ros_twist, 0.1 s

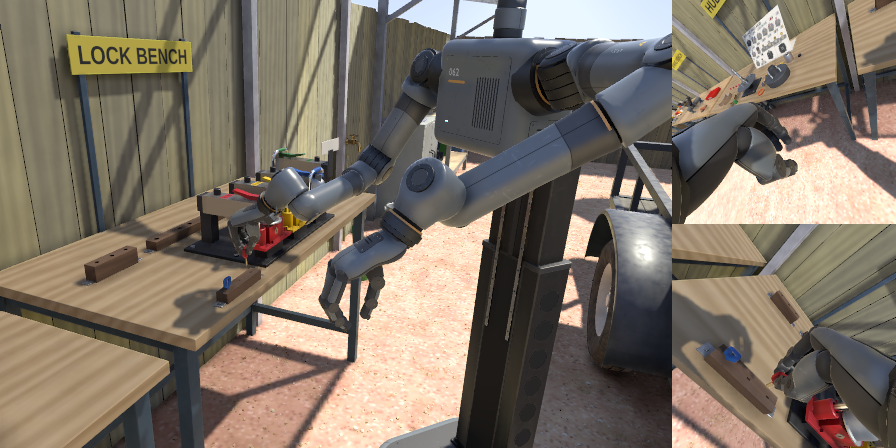R 585 -248 969, -5 -21 -98, 76 -64 10, 0, tips 16 38 123, 24 53 125, 6 55 125, -13 47 121. L 558 299 1071, -1 0 -100, -99 17 1, 24, tips 17 -27 124, 25 -67 125, 6 -67 125, -14 -67 121. Base. Camera 868 881 1437, -41 -85 -33, -91 42 3

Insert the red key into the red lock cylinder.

right_twist: {linear: {x: -0.130, y: -0.064, z: 0.019}, angular: {x: -0.95, y: -0.01, z: 0.73}}
right_gripper: {position: 0.000}
right_thumb: {thumb_x: 0.000, thumb_y: 0.000, thumb_z: 0.000}
right_index: {index_x: 0.000, index_y: 0.000, index_z: 0.000}
right_middle: {middle_x: 0.000, middle_y: 0.000, middle_z: 0.000}
right_ring: {ring_x: 0.000, ring_y: 0.000, ring_z: 0.000}
left_twist: {linear: {x: 0.000, y: 0.000, z: 0.000}, angular: {x: 0.00, y: 0.00, z: 0.00}}
left_gripper: {position: 0.024}
left_thumb: {thumb_x: 0.000, thumb_y: 0.000, thumb_z: 0.000}
left_index: {index_x: 0.000, index_y: 0.000, index_z: 0.000}
left_middle: {middle_x: 0.000, middle_y: 0.000, middle_z: 0.000}
left_ring: {ring_x: 0.000, ring_y: 0.000, ring_z: 0.000}
cmd_vel: {linear: {x: 0.000, y: 0.000}, angular: {z: 0.00}}
